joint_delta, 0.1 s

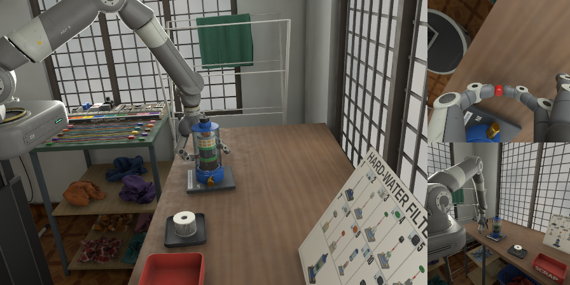R joints -36 55 6 94 -19 38 -4, 494 378 859, -1 0 -100, 74 67 -1, 12, tips 0 -19 158, 30 117 163, 0 16 160, -30 117 163. Torso joints 871. Base. Camera 844 -839 1437, -21 90 -38, 98 19 -8

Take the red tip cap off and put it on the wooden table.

R496514495499503477513496t500501499i500500500m500498499r500500500 B500500500
